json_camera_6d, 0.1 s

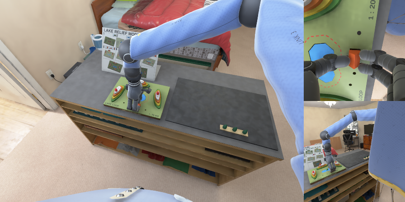R -86 24 845, 0 63 78, -29 75 -60, 16, tips 0 -20 159, 15 19 160, -15 19 160. Base. Camera 718, 0 -62 -78
{"arm": {"position": [-0.086, 0.024, 0.845], "rotation": [0.956, 0.229, -0.185, -0.295, 0.746, -0.597], "gripper": 0.016, "thumb": [0.000, -0.020, 0.159], "index": [0.015, 0.019, 0.160], "middle": [-0.015, 0.019, 0.160]}, "base": [0.000, 0.000, 0.000]}

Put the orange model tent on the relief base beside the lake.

{"arm": {"position": [-0.086, 0.024, 0.845], "rotation": [0.954, 0.256, -0.153, -0.294, 0.720, -0.629], "gripper": 0.002, "thumb": [0.000, -0.013, 0.155], "index": [0.015, 0.013, 0.158], "middle": [-0.015, 0.013, 0.158]}, "base": [0.000, 0.000, 0.000]}
